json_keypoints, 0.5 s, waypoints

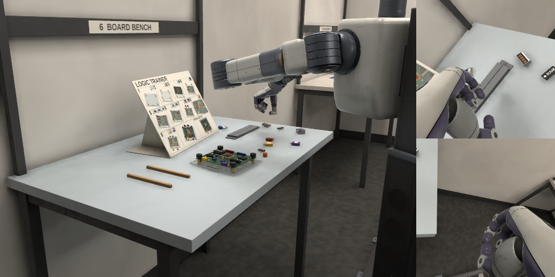R 472 -310 163, 0 0 -100, 100 0 0, 0, tips 17 40 105, 20 53 107, 7 45 63, -10 43 56, -22 42 51. L 578 72 89, 1 1 -100, -97 -23 -1, 17, tips 17 -23 107, 17 -67 108, 7 -44 74, -10 -41 66, -21 -39 60. Base. Camera -799 939 433, 88 -38 -27, -40 -92 0
{"right": {"points": [472.0, -309.9, 283.0, 461.9, -309.6, 163.0, 481.9, -309.6, 162.9], "thumb": [17.0, 39.7, 104.9], "index": [20.2, 53.0, 107.2], "middle": [6.6, 44.6, 63.0], "ring": [-10.4, 43.0, 56.3], "little": [-22.0, 41.9, 51.2]}, "left": {"points": [576.8, 70.7, 209.0, 560.1, 67.3, 88.8, 596.5, 75.8, 89.3], "thumb": [17.0, -23.2, 106.5], "index": [17.2, -67.4, 107.5], "middle": [6.6, -43.7, 73.8], "ring": [-9.6, -40.5, 65.5], "little": [-21.5, -39.1, 59.6]}, "base": [0.0, 0.0, 0.000]}

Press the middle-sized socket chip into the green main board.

{"right": {"points": [471.9, -310.2, 283.2, 461.9, -309.7, 163.2, 481.9, -309.7, 163.2], "thumb": [18.3, 47.6, 100.2], "index": [21.5, 45.0, 102.5], "middle": [6.6, 44.3, 63.1], "ring": [-10.2, 42.5, 55.8], "little": [-21.4, 41.8, 52.1]}, "left": {"points": [619.4, -32.1, 168.7, 606.8, -36.5, 48.2, 639.4, -25.5, 49.3], "thumb": [17.0, -25.9, 105.9], "index": [16.7, -67.4, 107.1], "middle": [6.6, -43.7, 74.5], "ring": [-9.6, -40.5, 65.7], "little": [-21.3, -39.2, 59.7]}}
